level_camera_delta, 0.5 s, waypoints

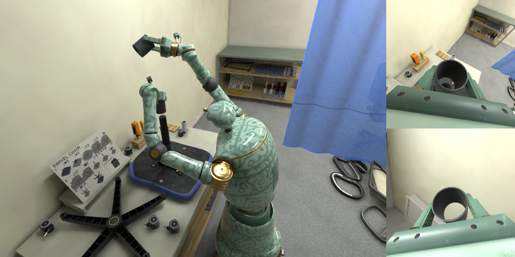R -238 227 1085, -96 -27 4, -14 61 78, 70. L -223 539 1101, 4 56 82, 100 1 -6, 64. Base. Camera 1745, -3 57 82, 100 5 0

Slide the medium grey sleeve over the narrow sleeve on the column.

R500500500500500500497 L503688503500500500497 B500500500
